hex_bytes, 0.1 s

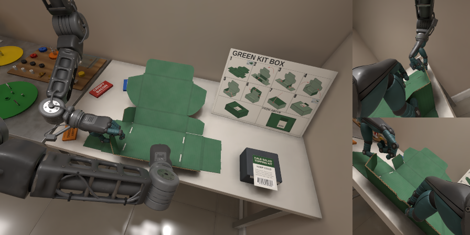R -29 596 255, -1 98 18, -4 -18 98, 0, tips 16 37 124, 22 51 126, 5 49 122, -12 47 121. L -181 576 323, 53 85 -7, -84 53 11, 31, tips 16 -15 107, 16 -79 107, 6 -44 74, -10 -40 66. Base. Camera 1455, 5 79 61, 100 -7 0

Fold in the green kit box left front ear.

800800800800800800FFF8008008008008008008008008008008008007E374985C7FC7B978AAED800800800800800800800800800800800800800800800
